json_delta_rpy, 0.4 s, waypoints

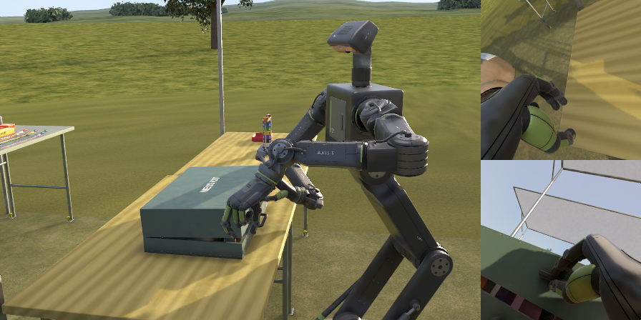R 359 -39 124, 93 26 -27, 27 3 96, 3, tips 16 34 125, 23 52 125, 8 52 124, -10 43 56, -22 42 51. L 490 438 192, 0 0 -100, -98 -22 0, 39, tips 15 -20 124, 23 -74 125, 6 -74 125, -10 -40 66, -21 -39 60. Base. Camera 643 1587 668, -13 -96 -24, -99 13 -2

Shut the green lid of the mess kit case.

{"right": {"position": {"x": -4.8, "y": -0.2, "z": -23.1}, "rotation": {"roll": -2.5, "pitch": -0.1, "yaw": 0.0}, "grip": 0.00, "thumb": {"thumb_x": -0.1, "thumb_y": 7.8, "thumb_z": -1.9}, "index": {"index_x": -0.5, "index_y": -2.2, "index_z": -1.1}, "middle": {"middle_x": -1.1, "middle_y": -2.0, "middle_z": -1.0}, "ring": {"ring_x": -0.2, "ring_y": 0.3, "ring_z": -0.1}, "little": {"little_x": 0.4, "little_y": 0.0, "little_z": -0.1}}, "left": {"position": {"x": -0.6, "y": -0.2, "z": 0.5}, "thumb": {"thumb_x": 0.1, "thumb_y": -0.1, "thumb_z": 0.0}, "ring": {"ring_x": -0.1, "ring_y": -0.1, "ring_z": -0.1}, "little": {"little_x": 0.2, "little_y": -0.4, "little_z": -0.1}}, "base": {"forward": -0.2, "left": 0.1, "turn_left": 0.0}}
